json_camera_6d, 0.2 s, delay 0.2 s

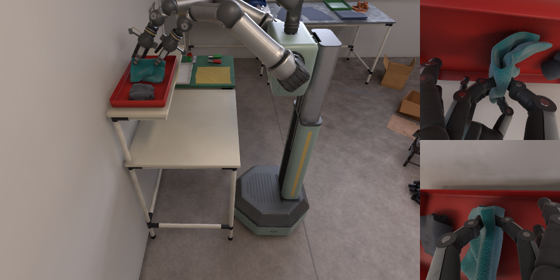R -375 -401 1377, -52 80 30, -15 -43 89, 5, tips 0 -15 145, 23 77 145, 0 7 146, -23 77 145. L -268 -408 1388, -64 60 49, 1 63 -77, 5, tips 0 29 144, 23 -78 145, 0 7 143, -23 -85 143. Base. Camera 1039, -2 -74 -67
{"right": {"position": [-0.375, -0.401, 1.377], "rotation": [-0.842, -0.414, -0.345, -0.153, -0.430, 0.890], "gripper": 0.005, "thumb": [0.000, -0.015, 0.145], "index": [0.023, 0.077, 0.145], "middle": [0.000, 0.007, 0.146], "ring": [-0.023, 0.077, 0.145]}, "left": {"position": [-0.268, -0.408, 1.388], "rotation": [0.771, 0.489, 0.407, 0.005, 0.635, -0.773], "gripper": 0.005, "thumb": [0.000, 0.029, 0.144], "index": [0.023, -0.078, 0.145], "middle": [0.000, 0.007, 0.143], "ring": [-0.023, -0.085, 0.143]}, "base": [0.000, 0.000, 0.000]}

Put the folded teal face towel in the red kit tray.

{"right": {"position": [-0.374, -0.411, 1.435], "rotation": [-0.860, -0.392, -0.326, 0.003, -0.643, 0.766], "gripper": 0.000, "thumb": [0.000, 0.011, 0.132], "index": [0.023, 0.078, 0.144], "middle": [0.000, -0.029, 0.122], "ring": [-0.023, 0.077, 0.145]}, "left": {"position": [-0.263, -0.419, 1.446], "rotation": [0.793, 0.471, 0.386, -0.160, 0.773, -0.614], "gripper": 0.000, "thumb": [0.000, 0.006, 0.136], "index": [0.023, -0.078, 0.145], "middle": [0.000, 0.033, 0.122], "ring": [-0.023, -0.085, 0.143]}, "base": [0.000, 0.000, 0.000]}
